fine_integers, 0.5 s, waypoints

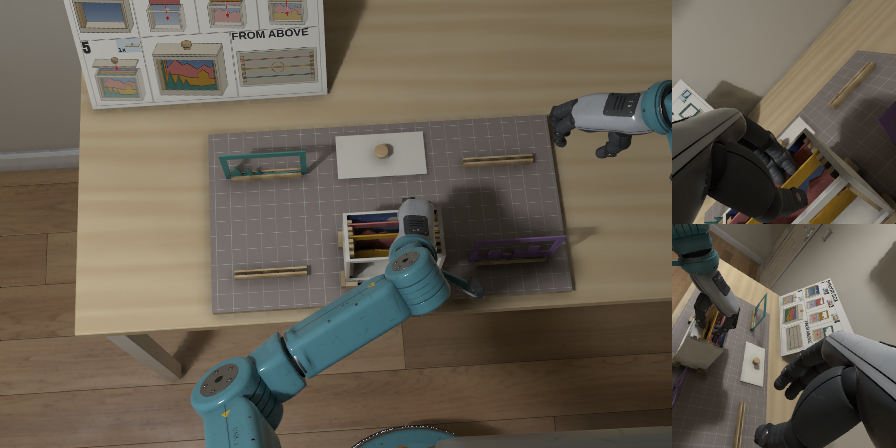R 520 -209 325, 0 0 -100, 48 88 0, 40, tips 15 20 125, 21 75 126, 4 75 126. L 468 16 139, 7 1 -100, -99 12 -7, 16, tips 15 -31 125, 21 -62 125, 4 -63 125. Base. Camera 93 176 1429, 30 -3 -95, -10 -99 0
52020,-20927,32545,-7808,-30409,-23,3988,1472,1974,12468,2096,7452,12582,374,7473,12562,46751,1578,13937,-20381,23068,-609,1610,1500,-3144,12478,2127,-6221,12533,400,-6287,12466,0,0,0

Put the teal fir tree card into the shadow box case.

52034,-20931,32538,-7808,-30408,-22,4016,1486,1949,12470,2092,7459,12580,378,7480,12558,49854,5523,17496,-20631,22981,-538,1619,1503,-3117,12482,2126,-6140,12533,395,-6234,12510,-4,22,-1
